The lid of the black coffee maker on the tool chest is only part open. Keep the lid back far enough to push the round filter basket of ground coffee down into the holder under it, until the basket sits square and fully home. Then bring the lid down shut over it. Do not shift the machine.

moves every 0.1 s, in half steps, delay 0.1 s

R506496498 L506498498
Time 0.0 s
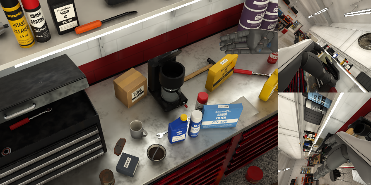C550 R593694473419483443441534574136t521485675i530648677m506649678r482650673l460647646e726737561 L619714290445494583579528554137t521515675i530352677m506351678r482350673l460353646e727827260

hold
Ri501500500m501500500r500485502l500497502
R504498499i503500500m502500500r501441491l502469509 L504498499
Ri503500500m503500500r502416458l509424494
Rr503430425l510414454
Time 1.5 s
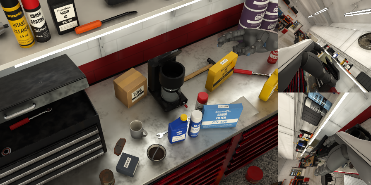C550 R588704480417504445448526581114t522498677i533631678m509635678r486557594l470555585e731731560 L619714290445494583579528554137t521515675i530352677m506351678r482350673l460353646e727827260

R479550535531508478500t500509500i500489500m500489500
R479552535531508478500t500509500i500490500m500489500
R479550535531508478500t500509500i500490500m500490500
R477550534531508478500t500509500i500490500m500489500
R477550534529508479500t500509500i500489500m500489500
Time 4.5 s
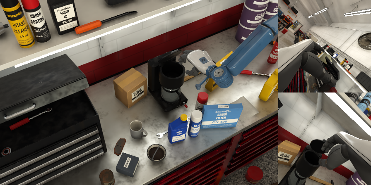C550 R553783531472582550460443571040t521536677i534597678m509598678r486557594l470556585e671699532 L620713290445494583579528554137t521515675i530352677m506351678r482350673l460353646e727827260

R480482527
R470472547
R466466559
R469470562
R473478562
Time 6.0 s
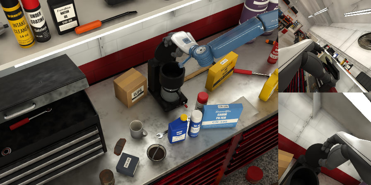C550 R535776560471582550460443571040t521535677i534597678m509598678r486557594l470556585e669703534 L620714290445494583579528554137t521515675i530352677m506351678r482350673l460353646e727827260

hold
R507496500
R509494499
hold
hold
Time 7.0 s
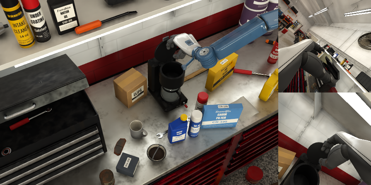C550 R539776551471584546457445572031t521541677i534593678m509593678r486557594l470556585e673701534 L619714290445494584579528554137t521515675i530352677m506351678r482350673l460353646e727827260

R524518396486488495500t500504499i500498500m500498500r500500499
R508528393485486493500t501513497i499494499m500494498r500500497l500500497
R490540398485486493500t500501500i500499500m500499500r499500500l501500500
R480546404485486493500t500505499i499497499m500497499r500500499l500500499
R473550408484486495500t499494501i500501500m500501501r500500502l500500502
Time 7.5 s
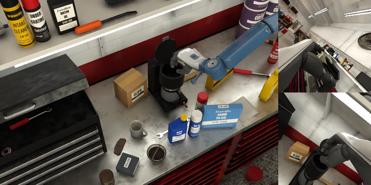C550 R540784525470589535447454571018t522549676i533588678m509589677r486557593l470556584e671702534 L620714290445494583579528554137t521515675i530352677m506351678r482350673l460353646e727827260

R472548407485484496500r500500501l500500501
R473546408485484496500
R475546407485484496500
R473546406483486497500
R473546406483486497500
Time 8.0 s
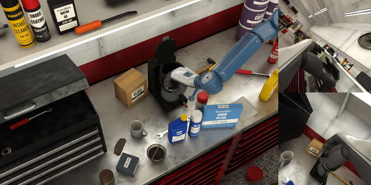C550 R532798500471594520436466569023t521544676i533589678m509589678r486557594l470555585e659711531 L619714290445494583579528554137t521515675i530352677m506351678r482350673l460353646e727827260

R472548407483484497500
R470548408483484497500
R469548409485484496500
R470548408485484496500
R471550410483484497500
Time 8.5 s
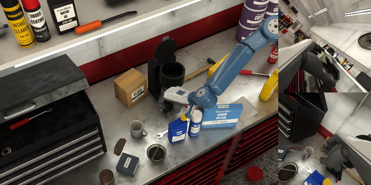C550 R523813472475597502425479563023t521544676i533589678m509589678r486557594l470555585e643715518 L619714290445494583579528554137t521515675i530352677m506351678r482350673l460353646e727827260

R473552411484484499500
R475560417483484497500
R475568422483484497500
R480580435483484497500
R485584449484486499500
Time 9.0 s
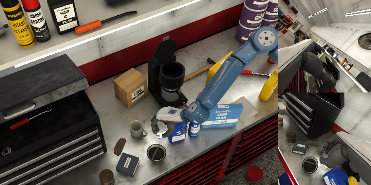C550 R516829451480597488417489555023t521544676i533589678m509589678r486557594l470555585e633718507 L620714290445494583579528554137t521515675i530352677m506351678r482350673l460353646e727827260

R492574471487490499500e469546478
R499554488490492500500
R504528499
hold
hold
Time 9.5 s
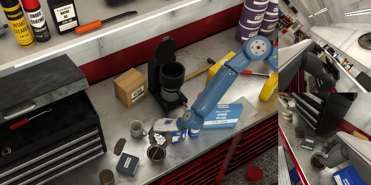C550 R514845445483596479413495549023t521544676i533589678m509589678r486557594l470555585e628727504 L619714290445494583579528554137t521515675i530352677m506351678r482350673l460353646e727827260

L506498495
hold
hold
R500498500
hold
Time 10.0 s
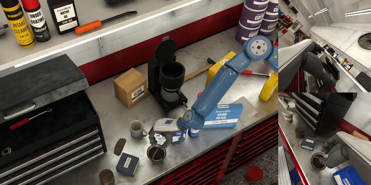C550 R514845445482596479413495550023t521544676i533589678m509589678r486557594l470555585e628727504 L619714290445494583579528554137t521515675i530352677m506351678r482350673l460353646e727827260

hold
hold
hold
hold
R500520503
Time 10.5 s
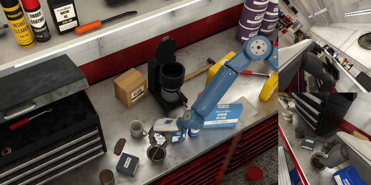C550 R514845445482596478413495550023t521544676i533589678m509589678r486557594l470555585e627727504 L619714290445494583579528554137t521515675i530352677m506351678r482350673l460353646e727827260

R496546505
R497560507
R498558504e473530466
R502552503e473516456
R506538501e476514460
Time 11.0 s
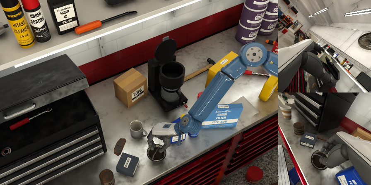C550 R512860446483596478413496550023t521544676i533589678m509589678r486557594l470555585e623732498 L619714290445494583579528554137t521515675i530352677m506351678r482350673l460353646e727827260

R506518498e483514473
Re490508483
hold
R506496501
hold
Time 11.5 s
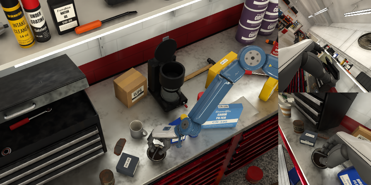C550 R513862446482596478413495550023t521544676i533589678m509589678r486557594l470555585e622734496 L620714290445494583579528554137t521515675i530352677m506351678r482350673l460353646e727827260

hold
R503496500
hold
R506494501
hold
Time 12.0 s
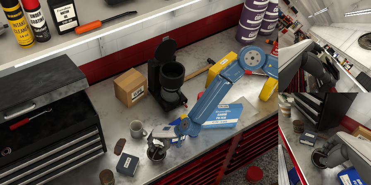C550 R513862446482596478413495550023t521544676i533589678m509589678r486557594l470555585e622733497 L619714290445494583579528554137t521515675i530352677m506351678r482350673l460353646e727827260

hold
hold
Rt500503500i500498500m500496500
Rt500504500i500497500m500495500
Rt500504500i500497500m500495500
Rt500504500i500497500m500495500
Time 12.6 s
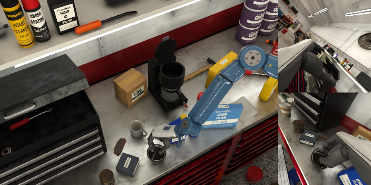C550 R513862446482596478413495550017t521547676i533586678m508585678r486557594l470555585e622733497 L619714290445494583579528554137t521515675i530352677m506351678r482350673l460353646e727827260

Rt500503500i500497500m500495500
Rt500503501i500496501m500495500
Rt500503500i500496500m500495499
Rt500504500i500495500m500495500
Rt500506500i500494500m500495500
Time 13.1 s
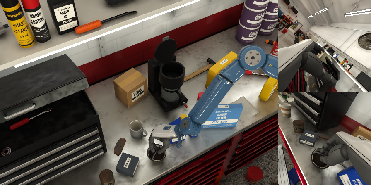C550 R513862446482596478413495550007t521551677i533582678m508579678r486557594l470555585e622733497 L619714290445494583579528554137t521515675i530352677m506351678r482350673l460353646e727827260

Rt500501500m501500500
Rt500499500i500494500
Rt500506498i500498499m500496498r500500499l501500499
R504498499t501512497i499497498m499494498r500500496l501501497
Rt501517495i499496497m499493497l501501496
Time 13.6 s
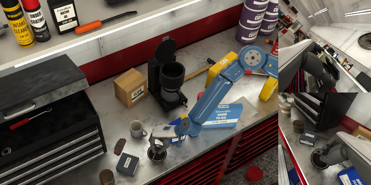C550 R513862446482596478413495550002t521552677i534576679m509576678r486557593l470556584e622733497 L619714290445494583579528554137t521515675i530352677m506351678r482350673l460353646e727827260

R504484499t501515495r500500496l501501496
R504462499i498494498r500500496l501501496
R504432499t501513496i498494498r500500496
R504408499r500501496l500501497
R506406498r500501496l500500497
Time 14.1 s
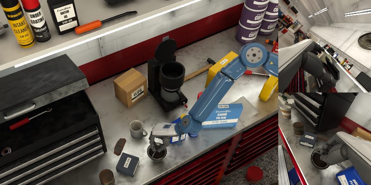C550 R513855446482596479413495550001t522555677i533578678m509576678r486557587l470557578e624729499 L619714290445494583579528554137t521515675i530352677m506351678r482350673l460353646e727827260

R507424500
R504452499r500501496l500501497
hold
hold
R502498499r499502498l500501498
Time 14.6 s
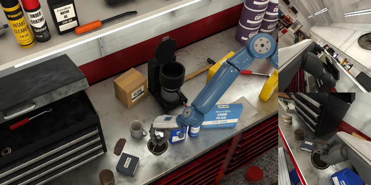C550 R513839446482596479413495550001t522555677i533578678m509576678r486558581l469558574e628721501 L620713290445494583579528554137t521515675i530352677m506351678r482350673l460353646e727827260

hold
hold
Rt500513496r500502499
R509492499
R509492499
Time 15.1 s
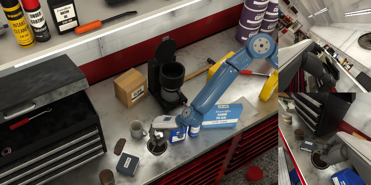C550 R513840446482596479413495550001t521555677i533578678m509576678r486561579l469560572e628721501 L619714290445494583579528554137t521515675i530352677m506351678r482350673l460353646e727827260

hold
hold
hold
R504490499
R508470504500506500500
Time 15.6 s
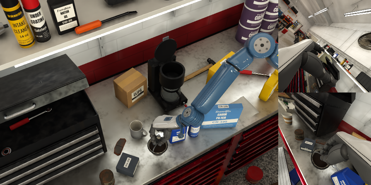C550 R513839446482596479413495550001t521555677i533577678m509576678r486561579l469560572e628721501 L619714290445494583579528554137t521515675i530352677m506351678r482350673l460353646e727827260

R512448513500512500500
R519428533500520500500
R526416553500526500500
R533416570500528500500
R535424579502526499500e537482537
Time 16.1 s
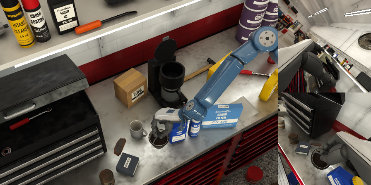C550 R516824455478596481423495563001t521555677i533577678m509576678r486561579l469560572e637713509 L619714290445494583579528554137t521515675i530352677m506351678r482350673l460353646e727827260

R537432585500526497500
R538438586500526497500
R537440589500524497500
R539442588503524498500
R541442591503524498500
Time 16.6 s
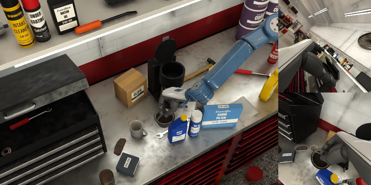C550 R524808475475596485437495578001t521555677i533577678m509576678r486561579l469560572e648711521 L619714290445494583579528554137t521515675i530352677m506351678r482350673l460353646e727827260

R541442591502524499500
R541442591500524497500
R541442591502526496500
R540444592503526498500
R538446593503524498500
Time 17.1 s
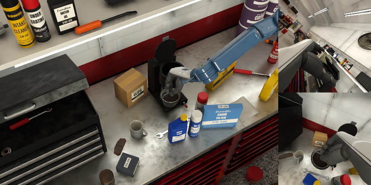C550 R534792502472596491458496590001t521555677i533577678m509576678r486561579l469560572e664709533 L620714290445494583579528554137t521515675i530352677m506351678r482350673l460353646e727827260

R534452599503522498500
R530458602503522498500
R525470606502520499500
R519476608502518499500
R514488611502514499500
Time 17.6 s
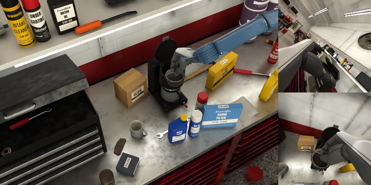C550 R540783529472596497475496597001t521555677i533577678m509576678r486561579l469560572e673706537 L619714290445494583579528554137t521515675i530352677m506351678r482350673l460353646e727827260

R508496606503512498500
R505502585504510499500
R503502559
R504500529
hold
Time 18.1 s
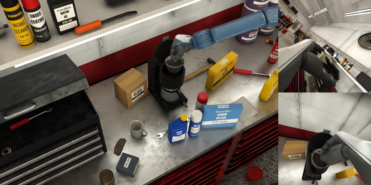C550 R540783552472596499483496598001t521555677i533577678m509576678r486561579l469560572e675708539 L619714290445494583579528554137t521515675i530352677m506351678r482350673l460353646e727827260

hold
R506494498
hold
hold
R503498500
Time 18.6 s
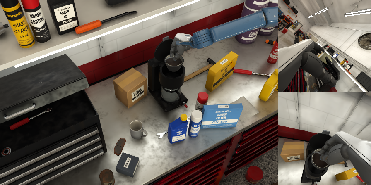C550 R540783552472596500483495598001t521555677i533577678m509576678r486561579l469560572e675708539 L619714290445494583579528554137t521515675i530352677m506351678r482350673l460353646e727827260

R503498500
R503498500
hold
hold
hold
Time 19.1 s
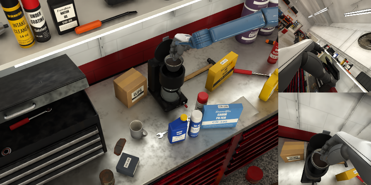C550 R539783553472596500483495598001t521555677i533577678m509576678r486561579l469560572e674708539 L619714290445494583579528554137t521515675i530352677m506351678r482350673l460353646e727827260

R505518496t500512496m500492497e484524505
R503542498e479532505
R502564499
R500568500
R502572496
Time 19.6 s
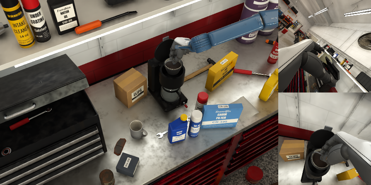C550 R539791553472596500483495598001t521554677i533577678m510575678r486561579l469560572e673712540 L620714290445494583579528554137t521515675i530352677m506351678r482350673l460353646e727827260

R505568496
R508552497
R508536497
R506524498
R506518498
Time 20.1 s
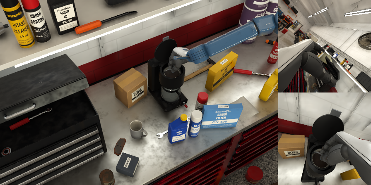C550 R539809552472596500483495598001t521554677i533577678m510575678r486561579l469560572e669719541 L619714290445494583579528554137t521515675i530352677m506351678r482350673l460353646e727827260

R504510499
hold
hold
hold
R504500499t500506498i500498499m499496498
Rt500501500i500501500m500500501
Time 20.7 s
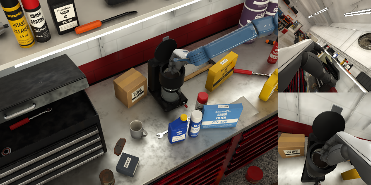C550 R539811552472596501483494598001t521554677i533577678m510575678r486561579l469560572e669720541 L620714290445494583579528554137t521515675i530352677m506351678r482350673l460353646e727827260

R504496499t500499500m500501500
R504494499
R504488499t500499500i500501500m500501499
R506484498i500502500m500501500
R506474498t500496500i500505500m500506500r500500501l500500501
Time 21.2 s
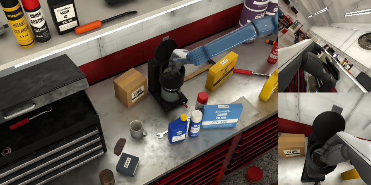C550 R538810553472596500483495598004t521552677i533578678m510577678r486561579l469560572e669719541 L619714290445494583579528554137t521515675i530352677m506351678r482350673l460353646e727827260

R506468498t500493499i500508500m500511499r500499502l500499502
R506456495t500491499i500510500m500512499r500497509l501497507
R506450495t500490500i500511500m499511500r500498506l502495507
R507450493t500489500i500511500m499510500r500498509l501498507
R509458491t500490500i500511500m500510500r500499507l500500504
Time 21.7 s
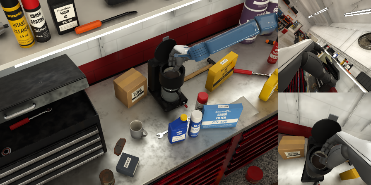C550 R539802552472596501483495598026t521542676i533590678m509590678r486558586l469556578e671715541 L619714290445494583579528554137t521515675i530352677m506351678r482350673l460353646e727827260

R507474493t500494500i500507500m500507500r500498504l500501504
Ri500503500r500500503
R504498499l501500502
hold
R504494499
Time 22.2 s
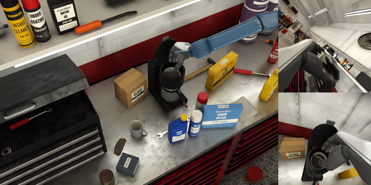C550 R539797551472596500483495598046t521533677i533600678m509600678r486557593l469556584e672713540 L619714290445494583579528554137t521515675i530352677m506351678r482350673l460353646e727827260

R506480495507498500500
R507460490516494498500
R508440484526490498500
R509426481532486497500e491460474
R510420480536486496500
